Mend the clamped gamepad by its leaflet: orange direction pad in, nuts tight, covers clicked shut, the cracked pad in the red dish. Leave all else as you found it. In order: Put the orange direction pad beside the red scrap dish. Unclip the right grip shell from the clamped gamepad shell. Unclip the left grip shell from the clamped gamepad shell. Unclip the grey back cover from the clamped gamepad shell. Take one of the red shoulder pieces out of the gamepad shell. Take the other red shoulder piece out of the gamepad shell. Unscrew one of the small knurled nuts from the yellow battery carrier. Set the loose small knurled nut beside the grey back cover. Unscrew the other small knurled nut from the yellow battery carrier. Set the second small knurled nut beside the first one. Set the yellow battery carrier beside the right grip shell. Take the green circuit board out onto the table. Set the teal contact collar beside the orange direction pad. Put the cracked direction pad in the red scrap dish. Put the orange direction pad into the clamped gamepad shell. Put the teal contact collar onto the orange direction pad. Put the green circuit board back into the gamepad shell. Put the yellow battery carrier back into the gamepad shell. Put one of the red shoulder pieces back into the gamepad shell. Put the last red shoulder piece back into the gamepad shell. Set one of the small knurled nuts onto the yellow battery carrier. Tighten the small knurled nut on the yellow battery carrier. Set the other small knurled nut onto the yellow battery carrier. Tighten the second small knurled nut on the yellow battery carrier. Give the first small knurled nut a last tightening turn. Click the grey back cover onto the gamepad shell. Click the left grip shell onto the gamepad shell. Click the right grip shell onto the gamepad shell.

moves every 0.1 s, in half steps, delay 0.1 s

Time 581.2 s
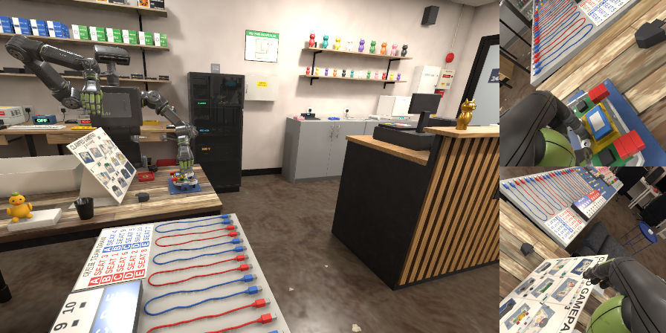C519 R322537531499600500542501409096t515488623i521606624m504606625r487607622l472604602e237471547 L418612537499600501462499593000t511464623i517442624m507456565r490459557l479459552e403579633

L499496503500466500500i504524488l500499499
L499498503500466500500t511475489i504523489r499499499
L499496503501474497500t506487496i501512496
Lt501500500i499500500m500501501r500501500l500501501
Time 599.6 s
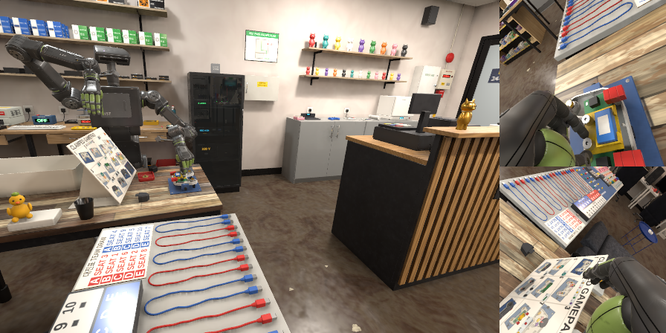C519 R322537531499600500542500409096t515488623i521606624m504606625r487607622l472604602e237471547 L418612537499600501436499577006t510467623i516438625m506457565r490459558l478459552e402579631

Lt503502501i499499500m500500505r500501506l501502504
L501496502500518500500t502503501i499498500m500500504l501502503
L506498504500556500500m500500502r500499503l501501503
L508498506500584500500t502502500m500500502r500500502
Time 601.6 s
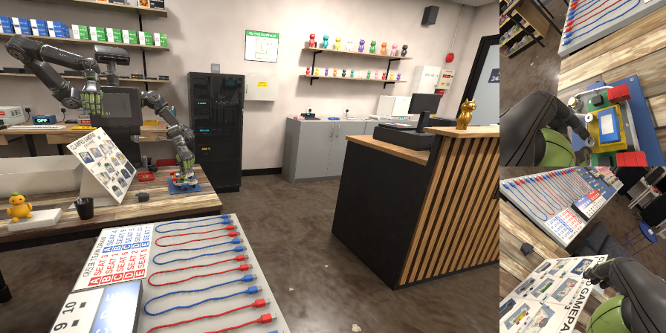C519 R322537531499600500542501409096t515488623i521606624m504606625r487607622l472604602e237471547 L419612538499600502436498577000t511463622i516440624m507457566r491460559l479460554e398583629

L504498499498596501500t501502500
L501496496498598501500t503504502i499497501m499500508r500500507l500501506
L496496495498600501500t503499501i499501500m499500507r500499506l500501505
L492496496498594501500t503493499i500506499m500499502r499499502l500500502
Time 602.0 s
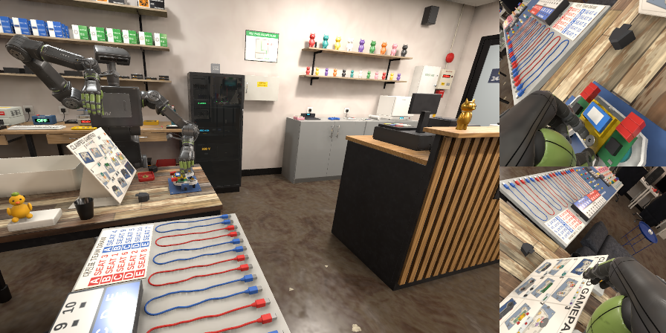C519 R322537531499600500542500409096t515488623i521606624m504606625r487607622l472604602e237471547 L420612537500600502501498600005t514467624i516437625m506457571r491461563l479461557e405576633

L494496500498558501500t502487496i502512496m500500497r500500497l501499497
L494496502498514501500t502487496i502512496r500500497l501499497
L494496502500464500500t501487496m500500497r500500497l501499498
L495496504500424500500m500500497r500500497l500499498
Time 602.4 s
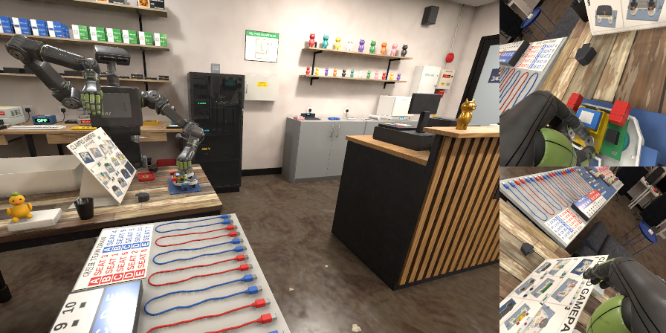C519 R322537531499600500542501409096t515488623i521606624m504606625r487607622l472604602e237471547 L419612537499600501531500595000t515463623i516441624m506457570r490460562l479460556e407572628

L493496504499406498500t502488496m500500497r500500497l500500498e484530529
L495496504499400498500t504488496i501511496m500500497r500500497l500500498
L494494502499398498500t506489496m500500497l500499498
L494494502499398498500t505491497i501510497l500500498
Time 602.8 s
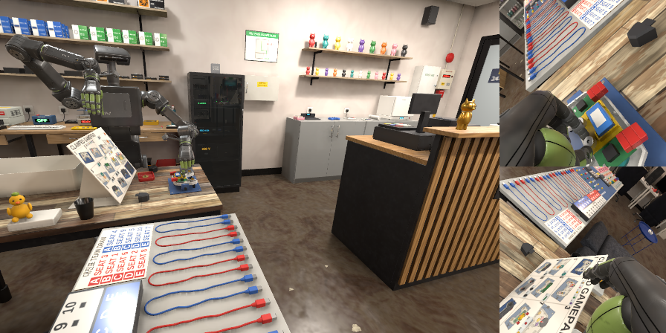C519 R322537531499600500542500409096t515488623i521606624m504606625r487607622l472604602e237471547 L419612538499600502464498593000t512462623i516440624m506457566r490460558l479460553e404577634

L496494501497430499500t502496499i501504499m500500501l501500500
L498494501t499500500i500499500r500500501l500501501
L501494502499494498500t499502500i500497500
Ll500500501
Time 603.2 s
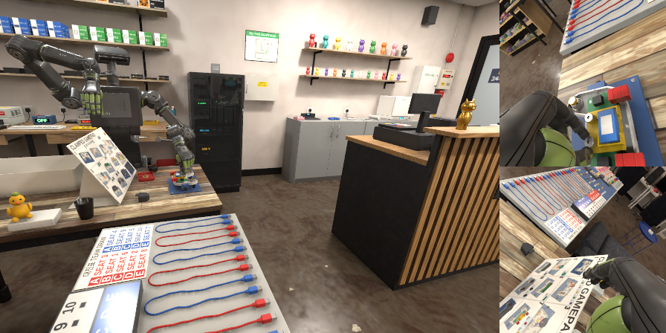C519 R322537531499600500542501409096t515488623i521606624m504606625r487607622l472604602e237471547 L419612538499600501431498572000t511463623i516439624m506457566r491460558l479460553e399582629

hold
Li500502500
Lt502505501i500500501m500500502r500500503l500501502
L496486501t503506501i500499501r500500504l500501504
L496474501i499498501m500500502r500501503
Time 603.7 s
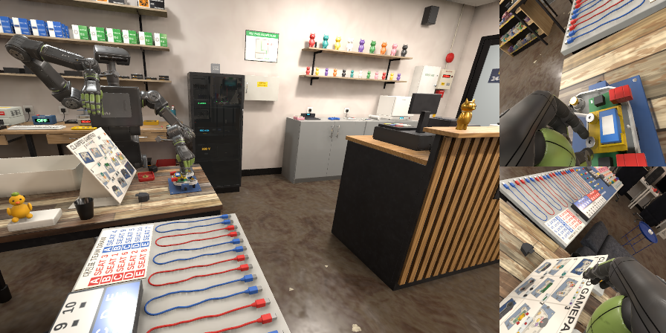C519 R322537531499600500542500409096t515488623i521606624m504606625r487607622l472604602e237471547 L419612538499600501430498572003t512465623i516438625m506457567r491460559l479460554e399582629

L498474501i499498500m500500502r500500502l500500504
L498486501500502500500t501504500i499496500m500500502r500500502l500500502
L498492501t501515500i500485500m500500502
L497494499500502500500t501526500i500474500m500500502r500500502l501500501
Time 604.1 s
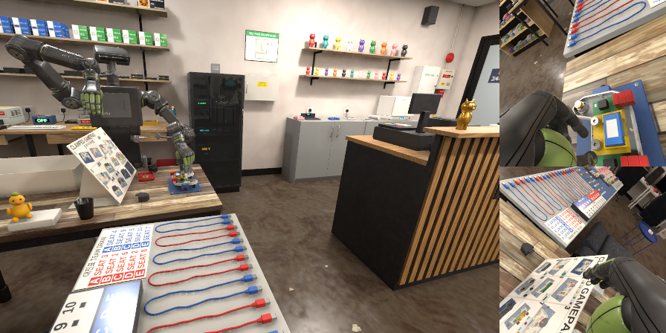C519 R322537531499600500542500409096t515488623i521606624m504606625r487607622l472604602e237471547 L419608538499600501431499572010t514471624i515435625m506457569r491460563l478461559e400581628

L497496499500504500500t500534500i500466499m500500502
L497496499500504500500t500529499i500473498m500500504r499500502
L497496499500504500500t500518498i500484498
hold
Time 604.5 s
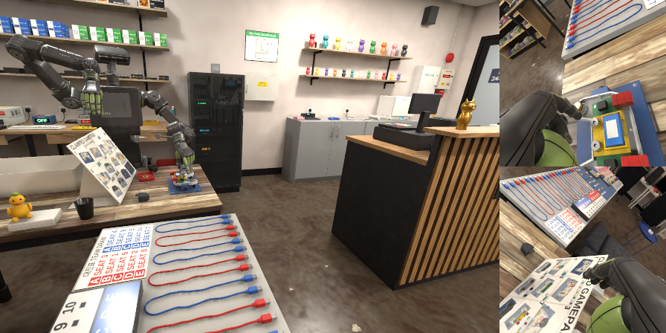C519 R322537531499600500542500409096t515488623i521606624m504606625r487607622l472604602e237471547 L419607538499600501432498574062t515505625i515400625m506457572r490460565l479461559e400581628

L497496499500504500500
L497496499
L497496499500504500500
L497496499
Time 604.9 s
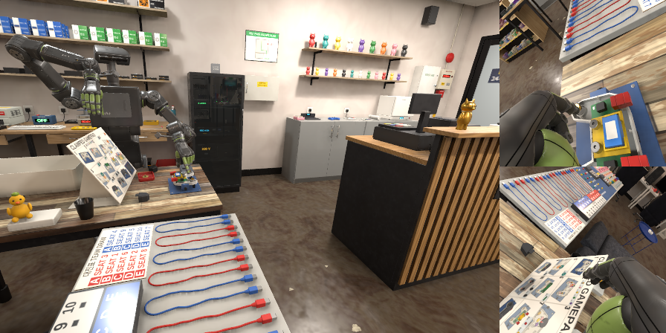C519 R322537531499600500542500409096t515488623i521606624m504606625r487607622l472604602e237471547 L418607537499600502434498575072t515512623i515394624m506457574r490460566l479461560e400580628

L497496499499504498500
L495496497
L496498499500504500500
L497498499
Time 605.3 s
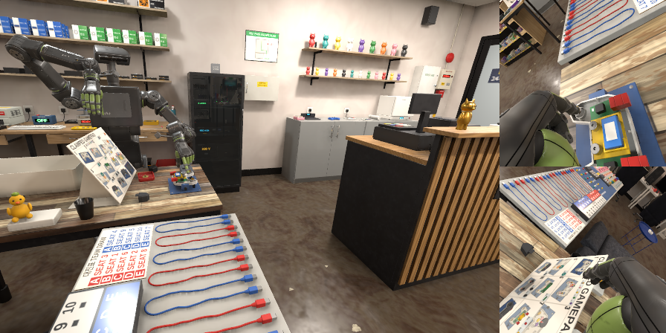C519 R322537531499600500542500409096t515488623i521606624m504606625r487607622l472604602e237471547 L418607536500600501436499577072t515512623i515394624m506457574r490460566l479461560e400580628

L497498499500504500500
hold
L497496499500504500500
L497496499
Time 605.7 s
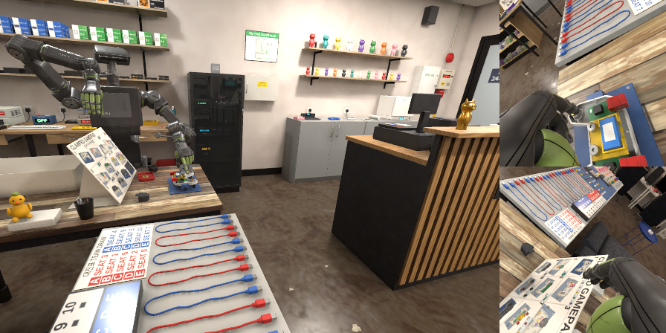C519 R322537531499600500542500409096t515488623i521606624m504606625r487607622l472604602e237471547 L418607536499600502439498579072t515512623i515394624m506457574r490460566l479461560e401580628

L497496499500504500500
L495498497
L496498499500504500500
L496498499500504500500
